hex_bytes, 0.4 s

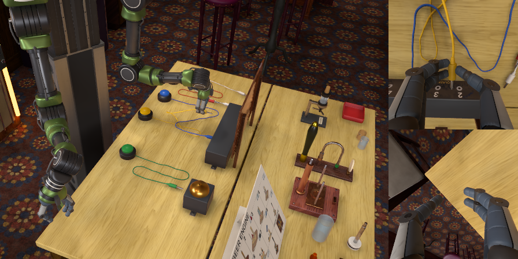R -401 1155 842, 0 100 0, 78 0 63, 40, tips 0 -29 145, 12 28 147, -12 28 147. L 121 1182 1518, -1 100 -1, 40 1 92, 9, tips 0 11 142, 12 -15 145, -12 -14 145. Base. Camera 1277, 4 65 76, 100 -7 0

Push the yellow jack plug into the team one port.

800800800800800800AED800800800800800800800800800737B399BC80680281EFFF800800800800800800800800800800800800
